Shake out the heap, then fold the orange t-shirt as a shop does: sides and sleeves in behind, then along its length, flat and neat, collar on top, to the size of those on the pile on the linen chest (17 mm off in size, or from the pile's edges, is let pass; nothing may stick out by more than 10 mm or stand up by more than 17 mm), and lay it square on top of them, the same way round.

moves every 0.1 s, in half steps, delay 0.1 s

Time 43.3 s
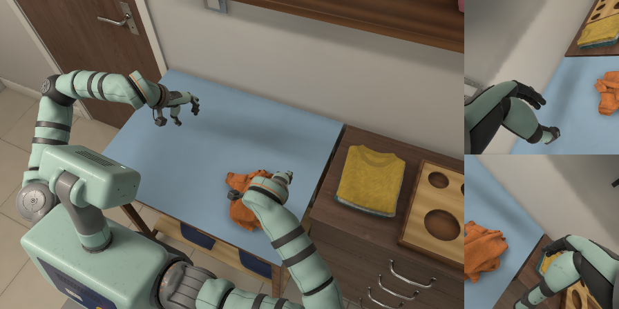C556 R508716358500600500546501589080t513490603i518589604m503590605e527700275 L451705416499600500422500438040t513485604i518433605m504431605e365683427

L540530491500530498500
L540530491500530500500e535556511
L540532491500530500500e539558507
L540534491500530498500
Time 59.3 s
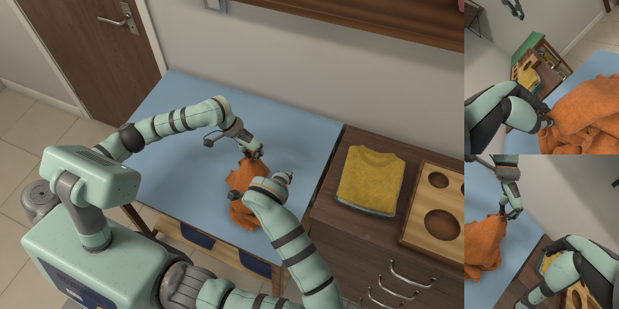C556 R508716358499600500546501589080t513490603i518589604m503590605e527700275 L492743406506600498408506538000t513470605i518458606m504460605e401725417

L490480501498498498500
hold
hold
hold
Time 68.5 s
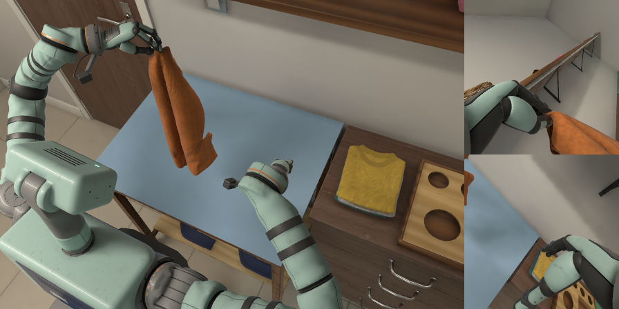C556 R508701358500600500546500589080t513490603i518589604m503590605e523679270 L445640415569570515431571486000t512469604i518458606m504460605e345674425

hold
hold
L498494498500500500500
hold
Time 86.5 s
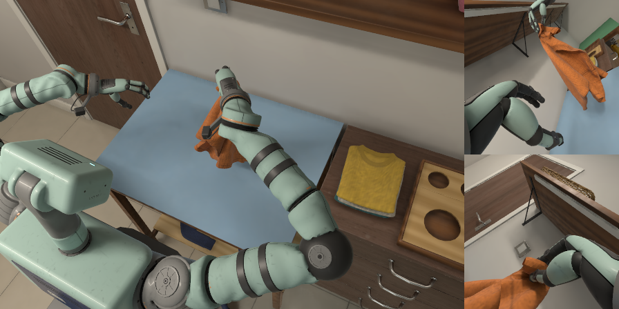C556 R481666411501575566482435574000t512530605i519542605m503543607e524663302 L410705436545589508412545485057t513496604i518426606m504426605e301688409

R483470506507530505500 L496498487500506500500
R483470506507530505500 L498496486500504500500
R483470506505530505500 L498496484500504500500
R483470506506530503500 L498496484500506500500
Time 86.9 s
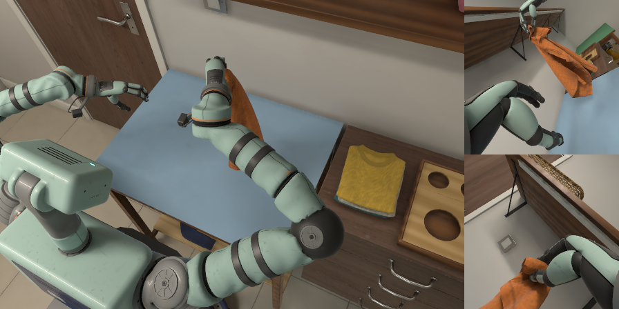C556 R478660413514572568501431572000t511530605i519542605m503544607e521659310 L409705433545589506412546488057t513496604i518426606m504426605e300688408

R481472504506530503500 L500498484500506500500
R483474504506530503500 L502498482500504498500
R483474504508530503500 L505496480500504498500
R485474504508530503500 L505496480500506500500
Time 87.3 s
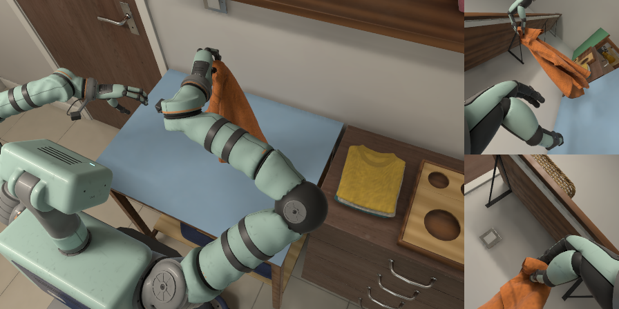C556 R474654414528570566519428567000t511530605i519542605m503544607e515652319 L410705430546589505412546491057t513496604i518426606m504426605e300688407

R486476502506528503500e455464532 L507498481500506500500
R488480502506526503500 L508498483
R488482500506524503500 L508496483500504500500
R490484499504520503500 L506496483
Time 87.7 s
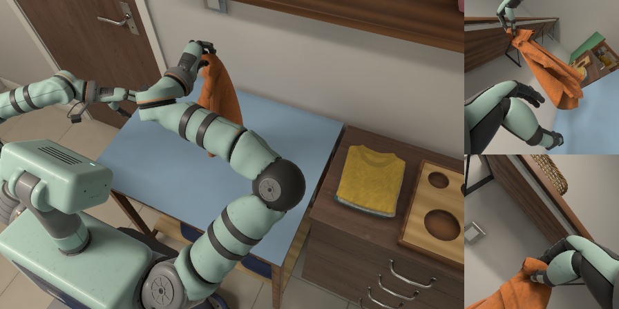C556 R472649416539567563534426558000t511530605i519541605m503544607e506645326 L411705426546589503412546494057t513496604i518426606m504426605e300689408

R494486497504516503500 L506496487500502498500
R496490497502512500500 L506496489500502498500
hold
R501496496500502500500
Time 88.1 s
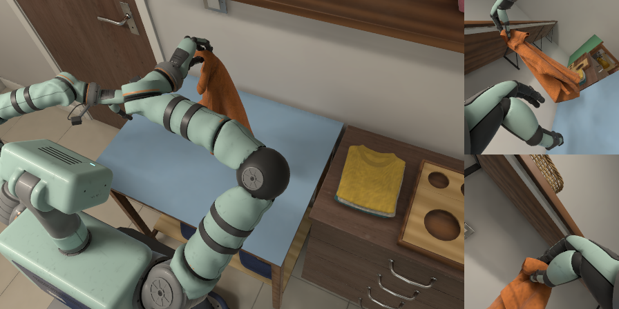C556 R470647416545567559540426553000t511530605i519541605m503544607e500641330 L412705424547588502412547496057t513496604i518426606m504426605e301689408

hold
hold
hold
hold
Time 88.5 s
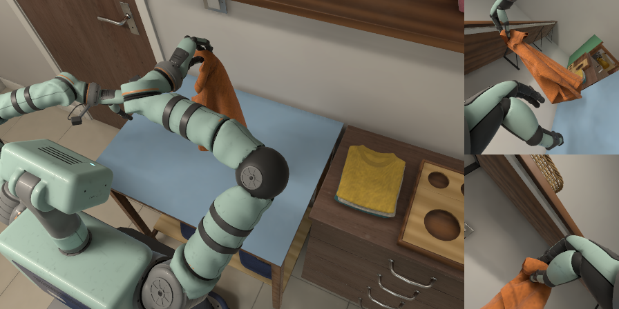C556 R470647416545567559541426553000t511530605i519541605m503544607e499640330 L412705424547588502412547496057t513496604i518426606m504426605e301689408

R503498496 L503496496
hold
L503498496
hold
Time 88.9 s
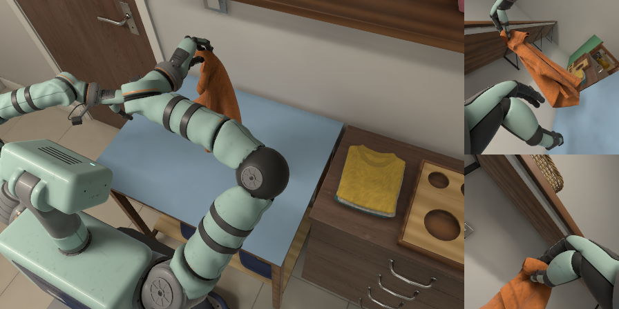C556 R470648416545567559541426553000t511530605i519541605m503544607e499641330 L412705424547588502412547496057t513496604i518426606m504426605e301689409

hold
L501496496
hold
hold
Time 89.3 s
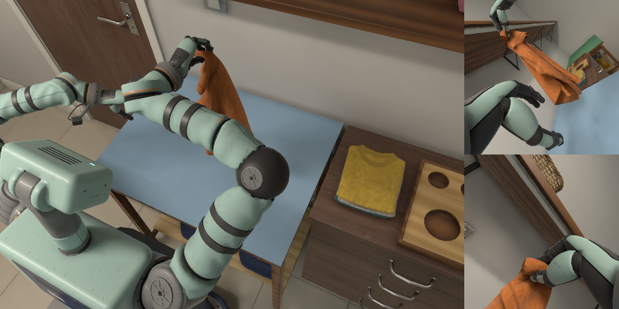C556 R470647416545567559541426553000t511530605i519541605m503544607e499641330 L412705424547588502412547496057t513496604i518426606m504426605e301689409

hold
hold
hold
hold
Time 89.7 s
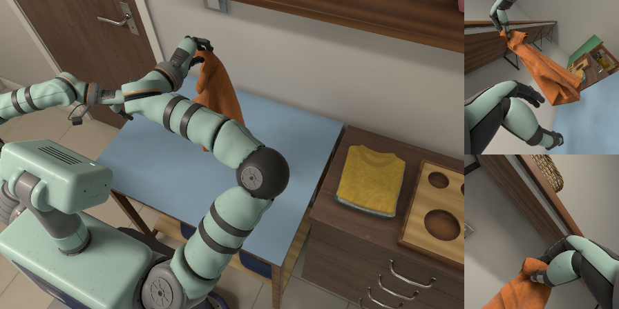C556 R471647416545567559541426553000t511530605i519541605m503544607e499641330 L413705424547588502412547496057t513496604i518426606m504426605e301689409

hold
hold
hold
hold
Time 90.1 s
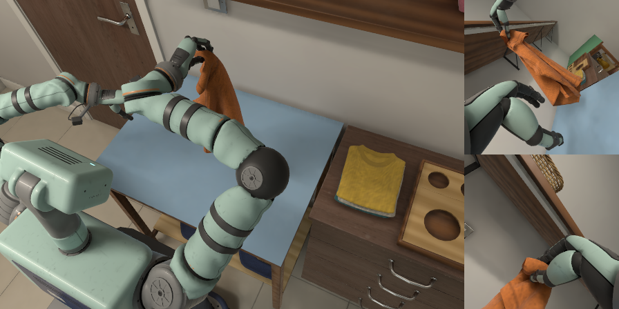C556 R471647416545567559541426553000t511530605i519541605m503544607e499641330 L412705424547588502412547496057t513496604i518426606m504426605e301689409

hold
hold
hold
hold
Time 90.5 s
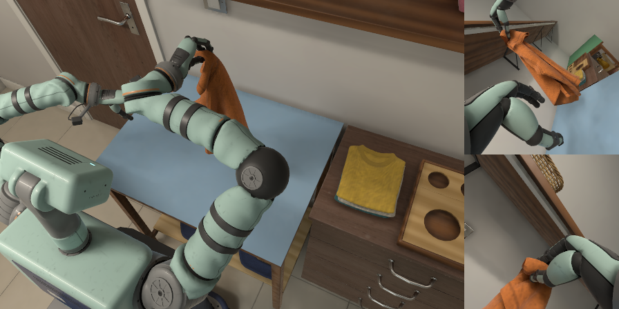C556 R471647416545567559541426553000t511530605i519541605m503544607e499641330 L412705424547588502412547496057t513496604i518426606m504426605e301689409

hold
hold
hold
hold
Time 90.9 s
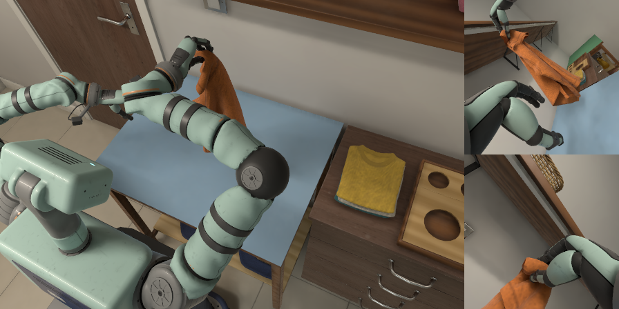C556 R471647416545567559541426553000t511530605i519541605m503544607e499641330 L412705424547588502412547496057t513496604i518426606m504426605e301689409

hold
hold
hold
hold
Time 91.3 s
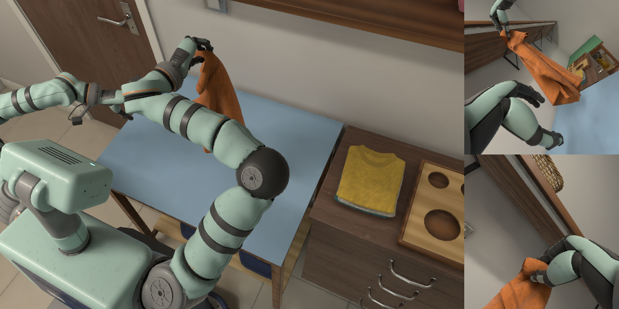C556 R471647416545567559541426553000t511530605i519541605m503544607e499641330 L412705424547588502412547496057t513496604i518426606m504426605e301689409

hold
hold
hold
hold
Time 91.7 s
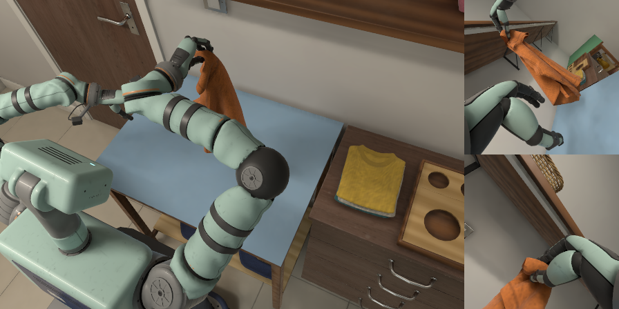C556 R471647416545567559541426553000t511530605i519541605m503544607e499641330 L412705424547588502412547496057t513496604i518426606m504426605e301689409

hold
hold
hold
hold
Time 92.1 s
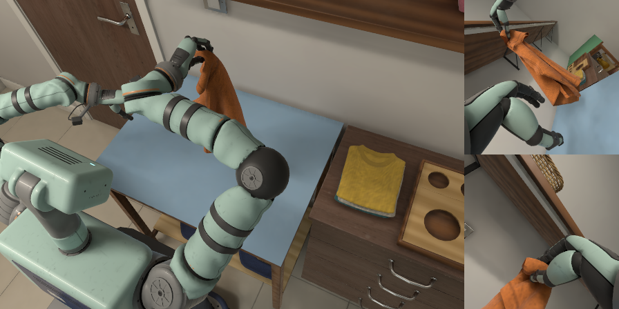C556 R471647416545567559541426553000t511530605i519541605m503544607e499641330 L412705424547588502412547496057t513496604i518426606m504426605e301689409

hold
R501498494500496500500 L502494498496500499500t500498500i500501500m500502500
R501500494500490500500 L504492499494498499500t500496500m500501500
R501502494498486500500 L504488497492496499500t501489500i500506500m500504500
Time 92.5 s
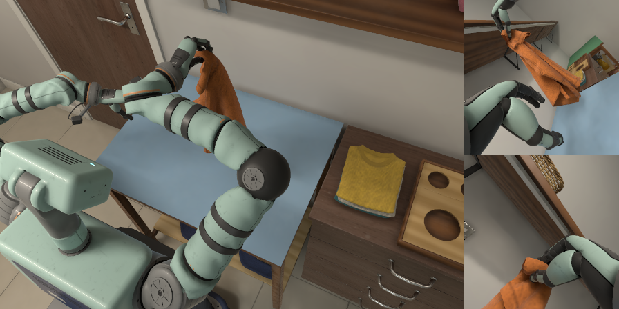C556 R470648416544567560539426554000t511530605i519541605m503544607e500641330 L413704424547588500412547495056t513495604i518426606m504426605e301690409

R501502494498484500500 L506486497488496498500t500499500i500499500m500501500
R501500494498482500500 L506484497486496498500t500502500i500500499
R499500494496478499500 L506484497484494498500i500499500
R499502494496474499500 L508482499482494498500
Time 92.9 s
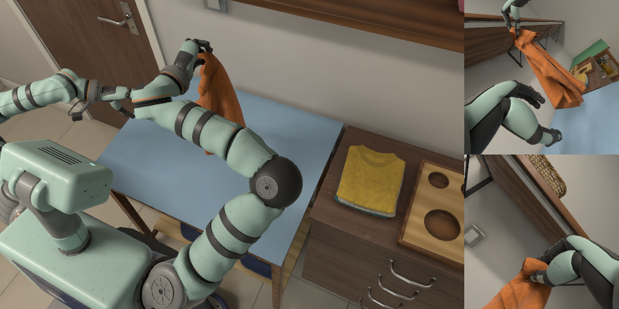C556 R470649415535568564530427561000t511530605i519541605m503544607e506645326 L414702424549587493413547486052t513492605i518428605m504428605e303689410

R499504494496472499500 L510480499480494497500
R499506494496472499500 L510480497478492497500
R501504494496472499500 L508480497478492497500
R499504494496470499500 L508480497478492495500
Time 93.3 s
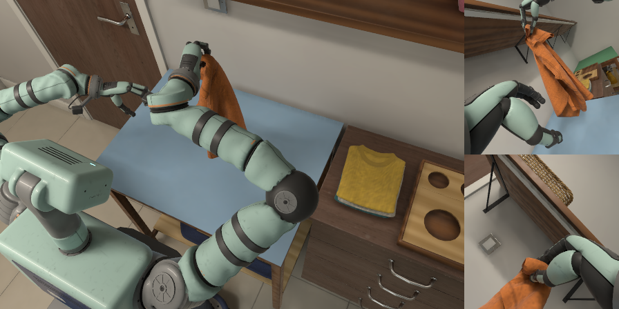C556 R469651415521570568516429569000t511530605i519541605m503544607e513651322 L416698424551584481415546474052t513493605i517428606m504428605e304689411

R499504494496470499500 L508480497478492495500
R499504494496470499500 L508480499478492497500
R499504496496470499500 L510480499478494497500
R499504496496470499500 L510480497478494497500
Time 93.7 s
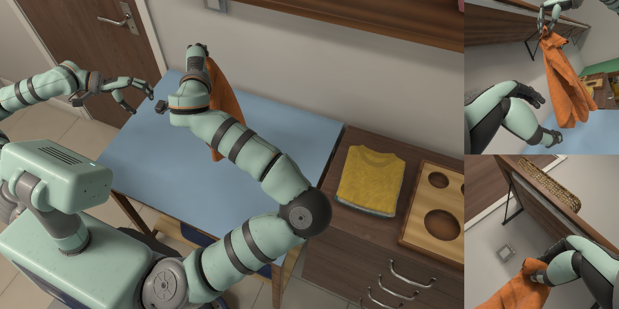C556 R468652414506572569499431573000t511530605i519541605m503544607e518656317 L418694424555578470418543461052t513493605i517428606m504428605e306688413

R499504496496470499500 L508480497480492497500
R499504496496470499500 L508480499480492495500
R499502496496470499500e510512489 L508480499478492495500
R499504496496470499500 L508480499478492497500
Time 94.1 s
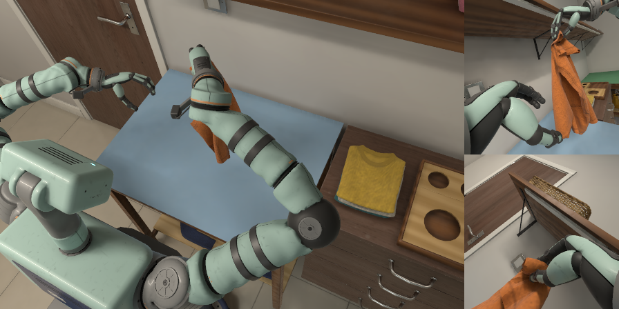C556 R468654414493574566484433573000t511530605i519541605m503544607e520659315 L420690423558572462421538452052t513493605i517428606m504428605e307687413

R497504496496470499500 L506480497478492497500
R499504496496472499500 L508482497478492497500
R498504498496472499500 L508480497478492497500
R498504498496470499500 L508480497478494495500
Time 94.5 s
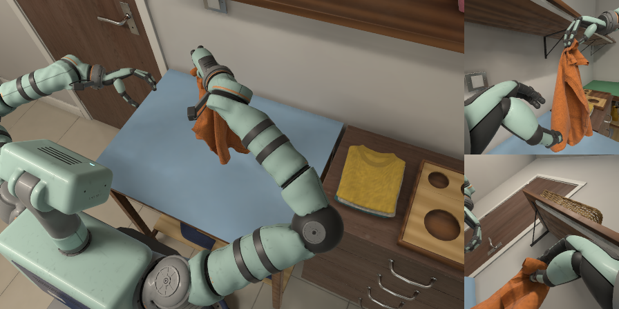C556 R467655414477577560466436569000t511530605i519541605m503544607e522663314 L423685423563563454426530440052t513493605i517428606m504428605e309685414

R496504497496470497500 L508482499478494495500
R496504497496470497500 L508480499478492497500
R497504496496470499500 L506480497478492497500
R497506496496470499500 L506480497478492497500
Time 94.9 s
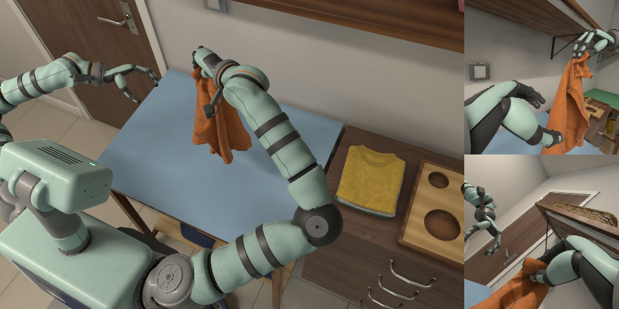C556 R466657414466579552452438563000t511530605i519541605m503544607e523668318 L425682423566554448430522432052t513493605i517428606m504428605e310685414

R496504497496470499500 L508480497478492497500
R496504497496470497500 L508482497480492495500
R496504497496472497500 L508482497480494495500
R494502497496474499500e488528543 L506482497480494497500
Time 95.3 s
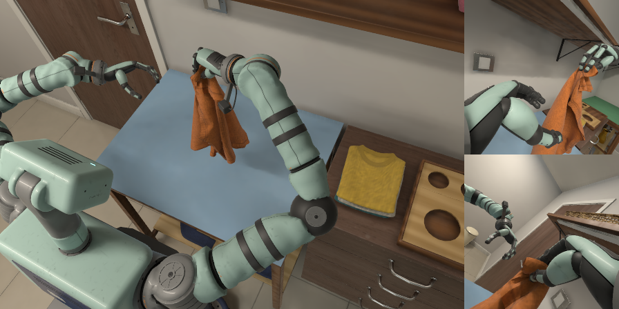C556 R465658413455580539437441550000t512530605i519541605m503544607e522675328 L427678423571542443434511425052t513493605i517428606m504428605e311683415

R496502497496476499500 L506484497482494498500
R498502498496480499500e485520540 L504486497486494498500
R496502497498484500500 L504486497488496498500
R496500497498486500500e486516528 L503490496490496499500
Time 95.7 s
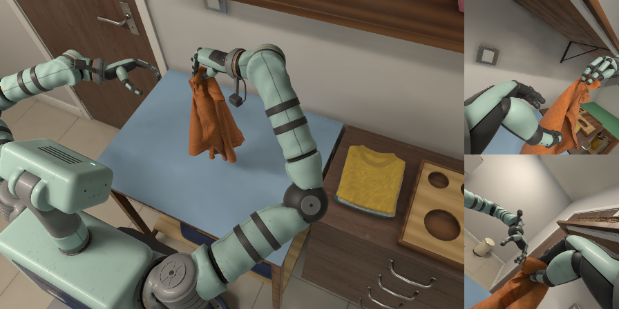C556 R464659413450581530430442542000t512530605i519541605m503544607e520679334 L428675423574534442437503422052t513493605i517428606m504428605e311681415

R498500498498490500500 L503492496492498499500
R498498498500494500500
hold
Ri495474484
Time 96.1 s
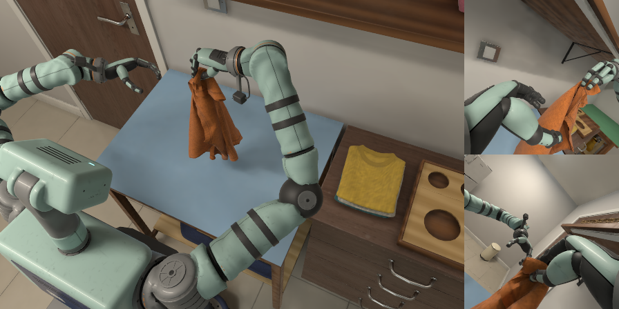C556 R464660413448582526428442538000t512530606i519541605m503544607e518681338 L429674423575531441438499421052t513493605i517428606m504428605e312680415

hold
hold
R501498496
hold
